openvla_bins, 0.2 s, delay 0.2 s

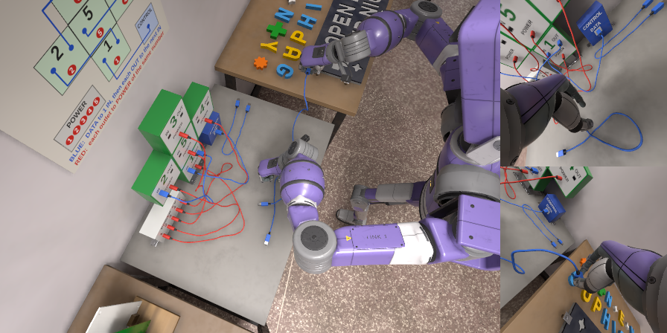R 204 -335 1034, 8 2 100, -98 -20 8, 1, tips 22 37 124, 20 60 125, 6 45 62, -10 43 55. L 77 42 1053, 13 54 83, 97 12 -23, 17, tips 15 -24 125, 15 -70 126, 7 -44 74, -10 -41 66. Base. Camera 1094, -1 -36 -93

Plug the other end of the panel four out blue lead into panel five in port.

118 136 125 128 128 128 0 129 128 128 128 129 129 128 128 128 128 128 128 128 128 128 128 128 128 46 128 128 128 128 128 128 128 128 128 128 128 128 122 118 127
